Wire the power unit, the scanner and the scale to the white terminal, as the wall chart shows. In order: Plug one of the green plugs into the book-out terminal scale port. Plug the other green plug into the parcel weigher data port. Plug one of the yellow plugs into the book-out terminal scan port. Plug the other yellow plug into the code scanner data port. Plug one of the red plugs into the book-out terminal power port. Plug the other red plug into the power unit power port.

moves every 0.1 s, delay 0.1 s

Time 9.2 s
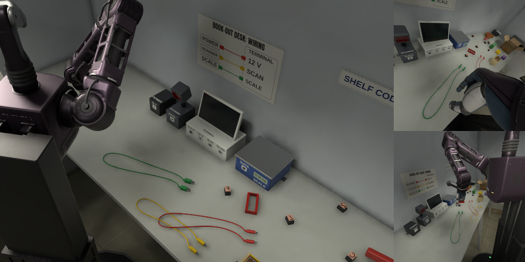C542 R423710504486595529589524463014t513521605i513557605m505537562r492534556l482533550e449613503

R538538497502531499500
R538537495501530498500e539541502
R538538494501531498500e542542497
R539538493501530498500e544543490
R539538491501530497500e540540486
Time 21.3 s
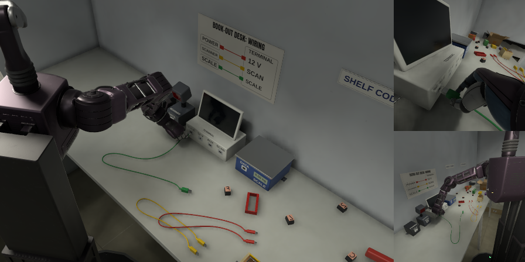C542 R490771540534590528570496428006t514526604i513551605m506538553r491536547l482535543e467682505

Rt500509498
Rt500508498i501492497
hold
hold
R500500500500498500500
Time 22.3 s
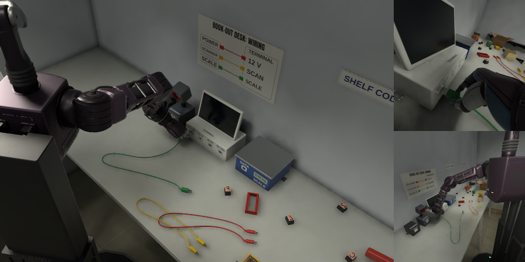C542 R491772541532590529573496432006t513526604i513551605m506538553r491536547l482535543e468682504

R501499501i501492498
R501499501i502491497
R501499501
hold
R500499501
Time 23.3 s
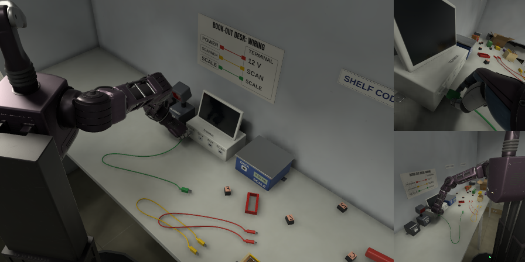C542 R492771541532590529573496432005t513527604i513551605m506538553r491536547l482535543e468682504

R500499501500501500500t504523491i504476489
R499499502499503501500t504529486i504469483
R499499502499505501500t505528487i506472485
R500500503499504501500t505531484i507470483
R501500504500503500500
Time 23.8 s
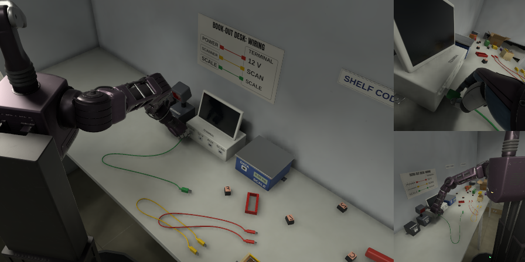C542 R492771542532591526570496428004t513528604i513551605m506538553r491536547l482535543e467683504

R502500503500502500500i507469483
R503500504500502500500t505530485
R503500504500502500500
R502499505500502499500
R503499505500502499500
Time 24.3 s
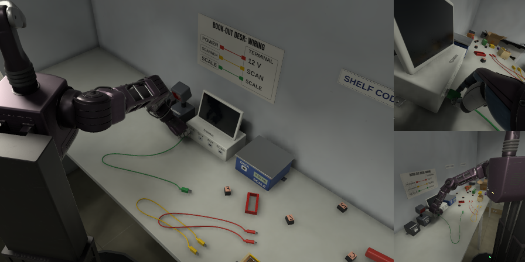C542 R492771543533591525567496426004t512528604i513551605m506538553r491536547l482535543e465685505

R503500506500502500500
hold
hold
R503500504t508529485
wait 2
R501500502t504516494i503483493
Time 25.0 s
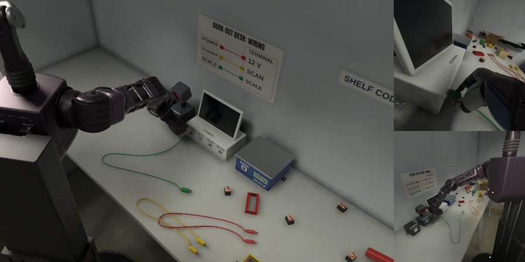C542 R493771543534591523565496424003t511529603i513552605m506538553r491536547l482535543e463686505

R499500499t499500500i500499500
R497500497501498500500t500498500i500502500
R496500495502497501500t500496500i500503500
R495500493502496501500t500494500i500505499m500500502r500500501l500500501
R494499491502496501500t501494500m500497504r500499504l501498503
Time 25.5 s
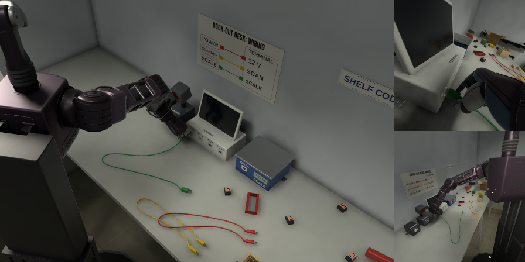C542 R492772543532591526567498426008t511526604i513555606m506538553r491536547l482535543e467683504

R494499491502496501500t501497501i500502500m500498506r500499503l500499503
R494499493502497502500m499499506r500499505l501498505
Ri500499500m499501505r500500503
R498500498500499501500t501500500
Rr500500502
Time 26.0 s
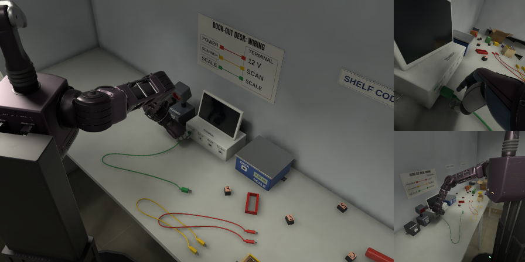C542 R490771540529591530571501429013t512521605i513558605m505536560r491535553l482533548e470680504

Rm500501502l500500501
hold
Rm500500501
Rt500505500i500496500r500499501
R499500500
R499501500t500505500i500496500
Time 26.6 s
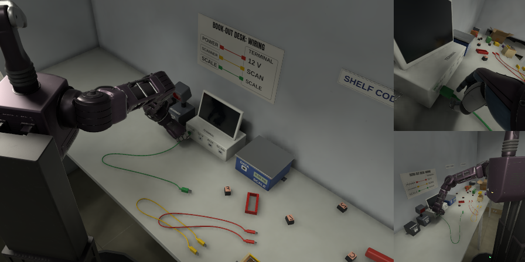C542 R490772540529591530571501430010t513523604i513556605m505536562r491534555l482533550e470680504

Rt500504500i500495500
Rt500504500
Rt500504500i501495500
R499499500t500505499i501495499
Rt502518493i503482493m500500498r500500498l500500499
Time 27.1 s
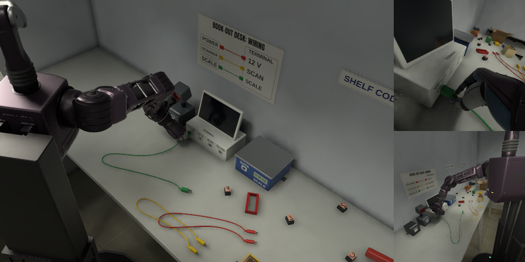C542 R490772540529591530571501430001t513530605i513549605m505536562r491534555l482533550e470681504

R500498500t501507498i501493498m500500499r500500499l501500500
R501498501500502500500t502515494i503486494m500500498r500500498l500500498
R502498502t503522490i505479489m500500497r500500497l501500498
R502499504500503499500i503479489
R503499506500503499500t503520491i503480490m500500497l501501498
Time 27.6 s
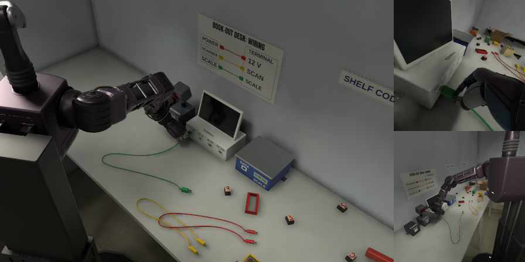C542 R490772540529591529570501428000t512533603i514546605m505536559r491534553l482533548e469681504

R504499507500503500500t504518492i504482491m500500497r500500498l501500498
R505499508501503500500t503517493i503482492r500500498l500500498
R506499509501503499500t504516494i503484493m500500497r500500498l500500498
R506498509501503499500t504515494r500501498l500500498
Rt504513495i503485494m500500498r500501498l500501498
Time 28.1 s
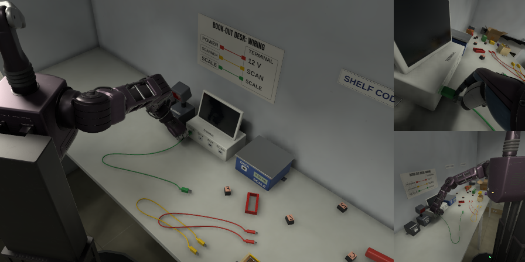C542 R491772541531591527565501424000t511534603i514547605m505537555r492534549l482533545e467684504

Rt503511496i502486495m500501498
Rt503510496i502487495r500501499
R505500507t503509497r500501499l500501499
Rt504507498i502488496
R503501505t504506498i502489496r500501499
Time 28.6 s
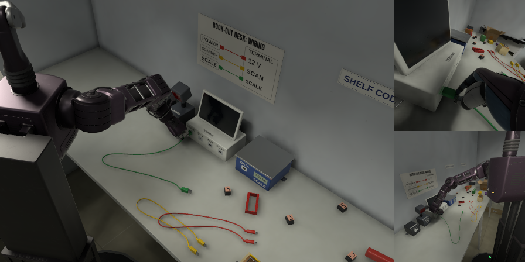C542 R491771542531591527564501423000t510534603i513548605m505538553r492535548l482534543e467684504

R502501502500496499500i502490497
R500500498500494499500t504505499i502491497
R498500496501493500500t503505499l500500501
R497500495501494500500t502505499i501492498m500500501r500500501
Ri501493498
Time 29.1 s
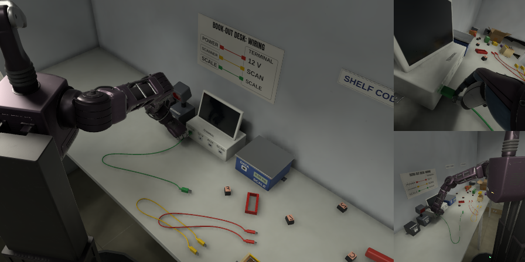C542 R491772541529591530570501428000t512533604i514547605m505538553r492536547l482535543e469682504

Rt501505498i500495498m500500502l501500501
Rt500504499i500496499m500499502r500499502l501499502
Ri500497499m500499503r500499502
R498499498t500503499m500499503r500499503l500499502
Rt500502499i500497499m500500503l500499502
Ri500498499
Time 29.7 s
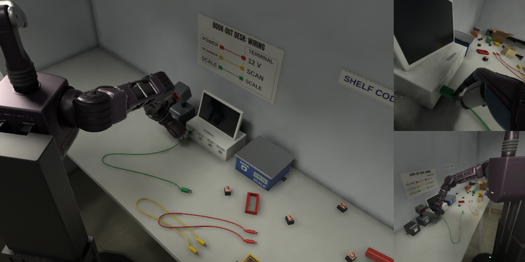C542 R490772540529591530571501430000t513532605i514547606m505537557r492535550l482534545e470681504

R499499500t500499500i500501500m500500502r500500502
Rt499494500i499506500m500500502r500499502l500500501
R499500500t499490500i499510500m500500502r500499503l501499502
Rt500491500m500500502
R499498500m500500502l500500501
